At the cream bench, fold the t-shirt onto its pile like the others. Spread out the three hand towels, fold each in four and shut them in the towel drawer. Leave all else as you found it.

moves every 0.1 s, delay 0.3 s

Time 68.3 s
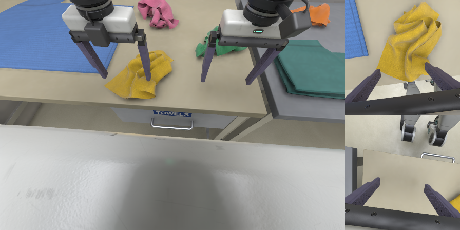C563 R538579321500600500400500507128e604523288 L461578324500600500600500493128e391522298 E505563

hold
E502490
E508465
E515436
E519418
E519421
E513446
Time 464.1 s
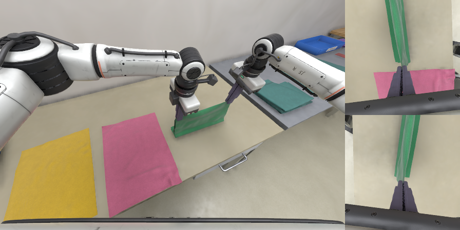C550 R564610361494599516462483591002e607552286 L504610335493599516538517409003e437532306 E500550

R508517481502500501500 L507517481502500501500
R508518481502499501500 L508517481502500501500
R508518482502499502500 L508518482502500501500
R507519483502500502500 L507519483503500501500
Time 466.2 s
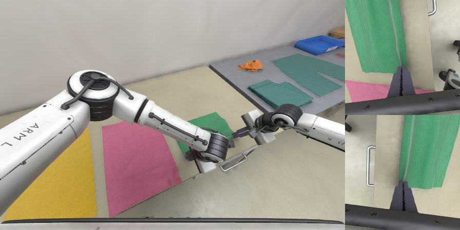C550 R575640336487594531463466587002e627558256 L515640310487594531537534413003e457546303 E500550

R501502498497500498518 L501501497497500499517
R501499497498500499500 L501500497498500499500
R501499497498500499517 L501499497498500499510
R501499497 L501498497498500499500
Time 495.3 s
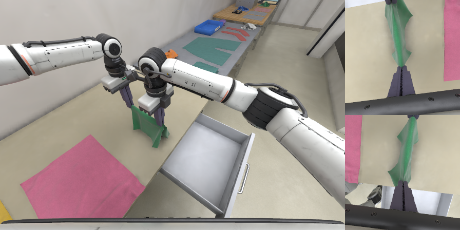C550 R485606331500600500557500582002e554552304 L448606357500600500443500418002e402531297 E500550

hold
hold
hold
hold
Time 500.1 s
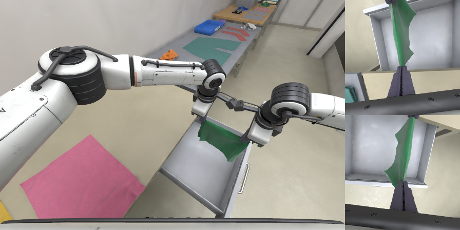C550 R572619315513597519554477581002e627547262 L534619340513597520446524419002e456538303 E500550

hold
hold
hold
L500500500
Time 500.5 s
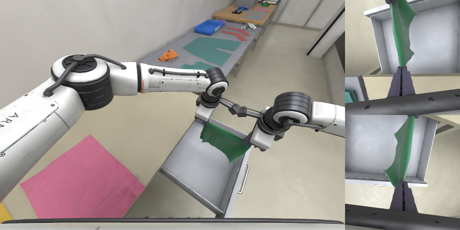C550 R573620315513597520554476581002e627547261 L535620341514597520446525419002e456538303 E500550

hold
hold
hold
hold
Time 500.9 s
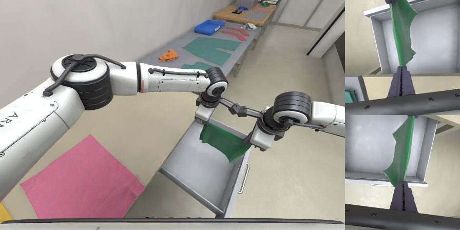C550 R573620315513597520554476581002e627547261 L535620341514597520446525419002e456538303 E500550

hold
hold
hold
hold
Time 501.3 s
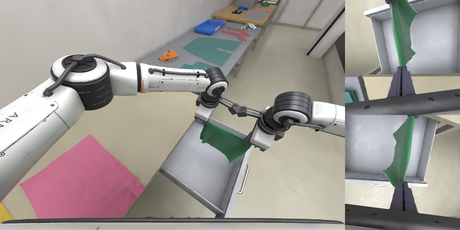C550 R573620315513597520554476581002e627547261 L535620340514597520446525419002e456538303 E500550

hold
hold
hold
hold
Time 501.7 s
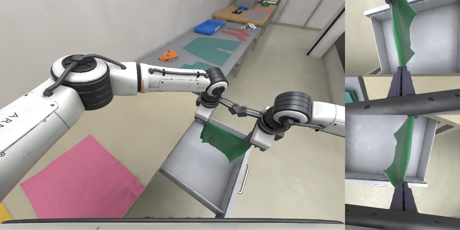C550 R573620315513597520554476581002e627547261 L535620340514597520446525419002e456538303 E500550

hold
hold
hold
hold
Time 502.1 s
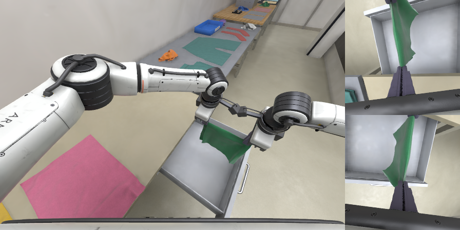C550 R573620315513597520554476581002e627547261 L535620340514597520446525419002e456538303 E500550

hold
hold
hold
hold
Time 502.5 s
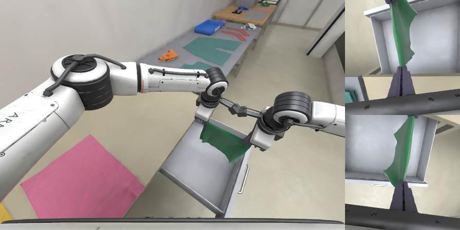C550 R573620315513597520554476581002e627547261 L535620340514597520446525419002e456538303 E500550

hold
R497514502 L498515502
R495529503 L495529503e501513499
R495534503501500499500 L495534503
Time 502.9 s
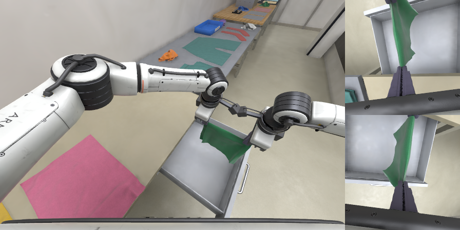C550 R573620315513597520554476581002e627547262 L535620341514597520446525419002e456538304 E500550

R495531502 L495530502501500499500
R496528500 L496528500
R497526500501500500500 L497527500501500500500
R498525498 L498526498
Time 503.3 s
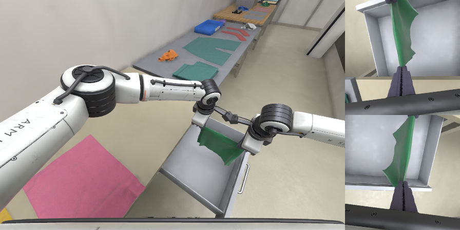C550 R570633316514597521554475581002e624553265 L533633342514597521446525420002e456545303 E500550

R498524496 L498524496
R497521495 L496521495
R495519494 L495519494
R494515491 L494515491e494503500
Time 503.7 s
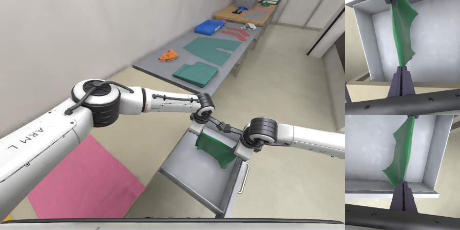C550 R569645315514597521554474580002e622558265 L532645341514597521446526420002e456552302 E500550

R491511488 L492512488e492499501
R489510484 L490509485
R488511482 L488510482
R488512482 L488512482499500500500
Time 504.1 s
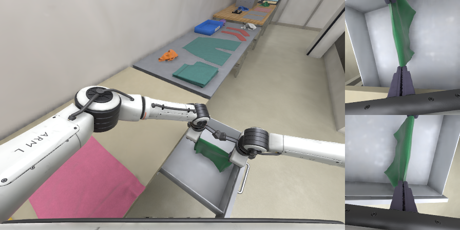C550 R566651312514597521554474580002e621562266 L529652337514597522446526420002e454554302 E500550

R488514482499500501500 L488515482
R489517483 L488517482498500501500
R489518483498500501500 L488518483
R489519484 L489519484498500501500
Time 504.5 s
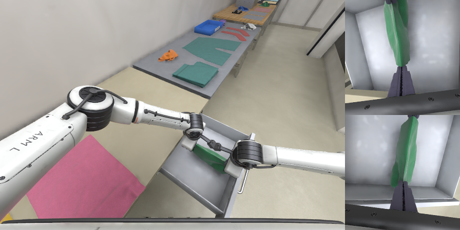C550 R561658303514597521554475581002e619566266 L523658328514597521446525419002e449556302 E500550

R490519485498500501500 L490520485498500502500
R490519485 L490519486
R491519487499500502500 L491519487499500501500e499508497
R492519488499500501500 L492519488498500501500e500508497
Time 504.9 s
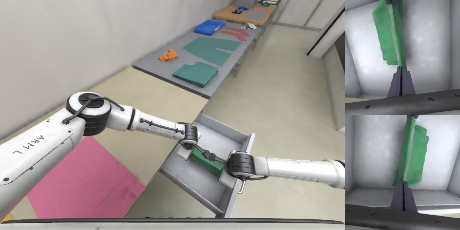C550 R556666296512598518554478581002e616572266 L518667321512598518446522419002e447560301 E500550

R493519488498500501500 L493519489e500510496
R493517490 L494517490
R494515492499500501500 L494514492499500501500
R495512493499500501500 L495512493
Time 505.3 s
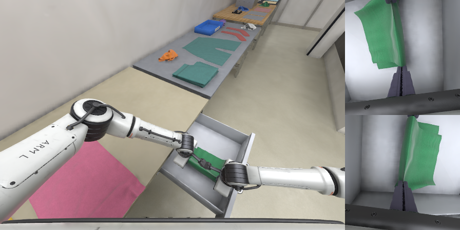C550 R553674291511598516555480582002e612577265 L515674316511598516445519418002e446565300 E500550

R497510494499500501500 L496510494499500501500
R498505497 L497506496
hold
R500501499
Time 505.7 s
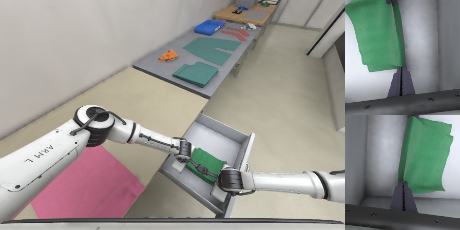C550 R551680288510598515555482582002e610580265 L513680313510598515445518418002e446568298 E500550

hold
hold
R500500499
R497500496 L498500496
R495500492500500500510e497501503 L495500492500500500510
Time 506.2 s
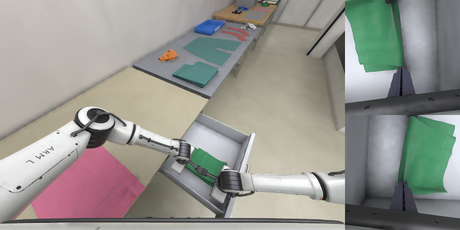C550 R550680287510598515555482582002e610581265 L513680312510598515445517418002e446568298 E500550

R495500493e497501503 L494500493
R496500496500500500520 L496499495500500500520
R497500496 L497499496
R497499495499500500528 L497499496499500500528
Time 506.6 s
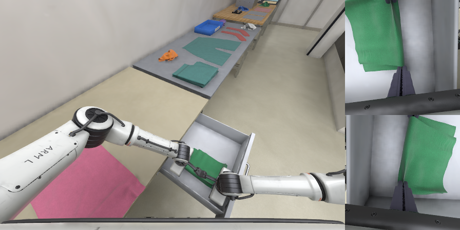C550 R549680285510598515555482582002e610581265 L511680310510598515445518418002e445568299 E500550

R496496494499500501500 L496497495499500501500
R495493493498500501500 L496492493498500501500
R497485495498500501500 L497484494497500501500
R499476498498500502500 L499477498497500502500
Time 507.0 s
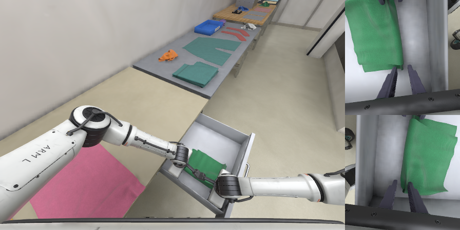C550 R547679282509599514555483582030e609582265 L509679308509599514445517418030e443568299 E500550

R501468501498500502500 L501469502498500502500e500478508
R502464505498500501500 L503464504498500501500e499474508
R504462506498500501500 L503462505498499501500
R504462507498499501500 L502462504498499502500
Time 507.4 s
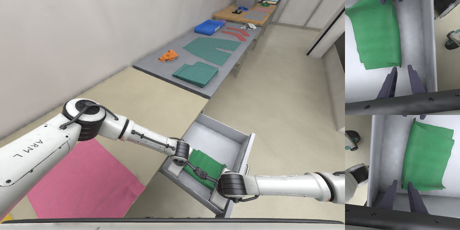C550 R547667281506599510555488583030e613577265 L509667307507599510445512418030e441561302 E500550

R505463509498498501500 L501462503498499502500
R505463511498498500500 L499463503498498501500
R505463514498498501500 L497463504498497501500
R506463517498498501500 L495463504498497501500e494475503
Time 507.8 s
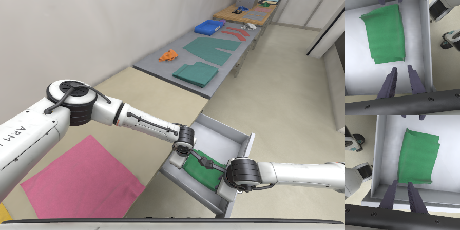C550 R549650285504600508554491584030e617569266 L510650309505600508446509416030e440550305 E500550

R508462519498497501500e505476505 L495462504498498501500e492475501
R507464519498497501500 L495464504498498501500
R504478512 L496479502499498501500
L498495501
